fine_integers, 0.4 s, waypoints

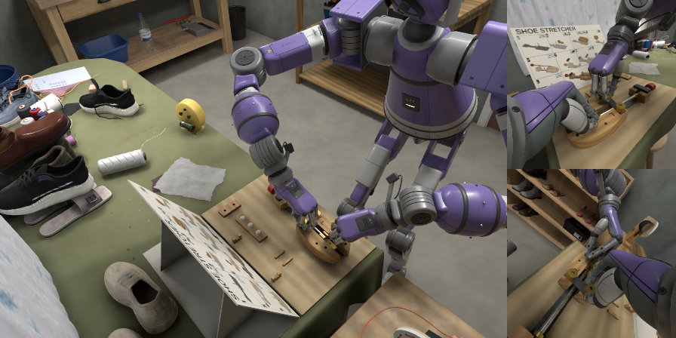R 488 -54 799, 1 2 -100, 4 100 2, 13, tips 14 33 124, 24 60 125, 6 61 125, -10 41 58. L 458 34 801, -11 -48 -87, -88 45 -14, 0, tips 14 -42 124, 22 -51 126, 4 -50 125, -11 -46 118. Base. Camera 1008 325 1595, -50 -53 -68, -67 74 -8
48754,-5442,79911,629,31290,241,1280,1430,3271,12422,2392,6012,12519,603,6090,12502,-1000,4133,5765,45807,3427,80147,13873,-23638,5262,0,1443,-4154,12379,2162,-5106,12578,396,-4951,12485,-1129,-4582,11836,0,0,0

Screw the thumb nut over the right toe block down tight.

48611,-5244,79923,9177,29899,445,0,1802,5243,11731,2180,5196,12172,542,5251,12132,-1000,4233,5565,45608,3486,79387,13861,-23524,5154,0,1543,-4541,12276,2087,-4834,12459,391,-4979,12442,-1221,-5164,12169,-32,38,-2
